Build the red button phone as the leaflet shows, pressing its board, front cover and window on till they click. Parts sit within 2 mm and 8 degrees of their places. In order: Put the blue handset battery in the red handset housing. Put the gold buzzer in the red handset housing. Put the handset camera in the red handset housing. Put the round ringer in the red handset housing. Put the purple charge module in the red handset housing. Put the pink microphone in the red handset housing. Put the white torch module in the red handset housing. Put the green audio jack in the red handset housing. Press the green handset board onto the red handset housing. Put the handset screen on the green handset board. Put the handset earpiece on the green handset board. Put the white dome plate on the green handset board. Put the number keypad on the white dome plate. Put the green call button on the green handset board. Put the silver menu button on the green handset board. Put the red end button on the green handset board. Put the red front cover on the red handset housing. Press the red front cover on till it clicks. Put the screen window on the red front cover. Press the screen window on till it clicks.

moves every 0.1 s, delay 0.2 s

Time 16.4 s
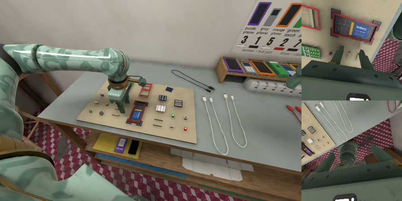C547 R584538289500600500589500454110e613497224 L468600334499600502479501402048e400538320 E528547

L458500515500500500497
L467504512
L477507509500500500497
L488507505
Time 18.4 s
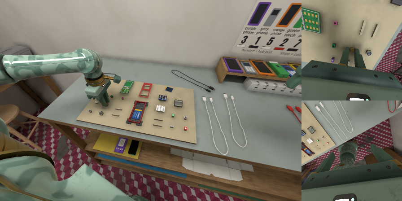C547 R584538289500600500589500454110e613497224 L445604342499600501479501402018e384540305 E528547

L500499499500500500497
L500499500
L500500500500500500497
hold
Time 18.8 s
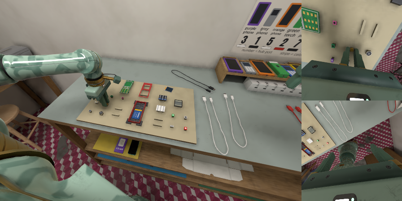C547 R584538289500600500589500454110e613497224 L445604342499600501480501402015e384540304 E528547

L500499500500500500497
hold
hold
L500500499
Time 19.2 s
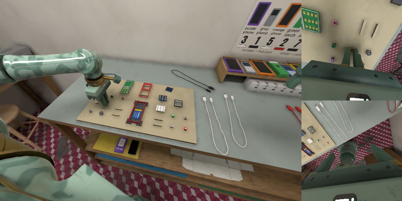C547 R584538289500600500589500454110e613497224 L445604342499600501480501402010e384540305 E528547

hold
L499500499500500500496
L499499500500500500509
L500499500
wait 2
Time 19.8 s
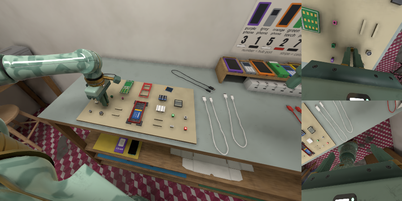C547 R584538289500600500589500454110e613497224 L445604342499600501480501402010e384540304 E528547

hold
L500495499
L502490499
L511490499
L523493498
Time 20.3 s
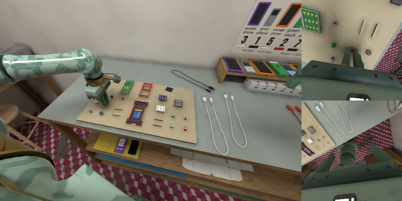C547 R584538289500600500589500454110e613497224 L445603342499600501479501402010e384540304 E528547

L535494498
L544495497e530494529
L547497497500501499500
L548498497
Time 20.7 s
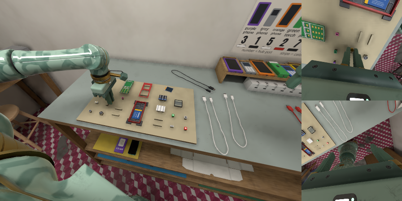C547 R584538289500600500589500454110e613497224 L455600342499600501480501402010e390539311 E528547

L548500496
L546501496
L537506497500500500500
L526512498
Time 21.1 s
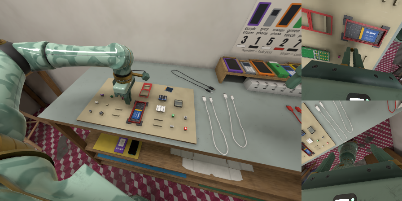C547 R584539289500600500589500454110e613497224 L476600341500600501479501402010e406537324 E528547

L513512499500500499500
L504508499
L500504499
hold
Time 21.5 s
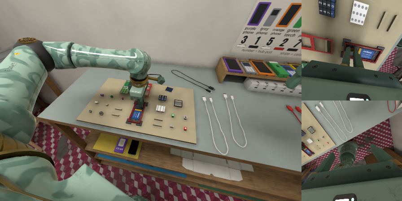C547 R584539289500600500589500454110e613497224 L489604340499600501479501402010e418539329 E528547

L499500500
hold
hold
hold
L500500500
